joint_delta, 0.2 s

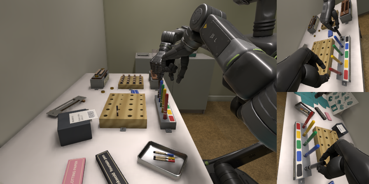R joints 128 64 -111 128 98 -50 8, 412 -160 153, 0 0 -100, 57 82 0, 2, tips 15 34 124, 16 58 126, 6 45 63, -10 43 56, -22 42 51. L joints 97 45 -59 128 89 -82 29, 388 78 223, 0 0 -100, -58 81 0, 6, tips 15 -32 125, 15 -61 125, 7 -44 75, -9 -41 66, -21 -39 60. Torso joints 181. Base. Camera 522 641 402, 1 -92 -39, -100 -1 1

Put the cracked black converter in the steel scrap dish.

R507499508497513490497498t502511496i502488496m500500500r499500500l500500500 Lt500500500i500500500m499500499r500500500l500500500 B500500500
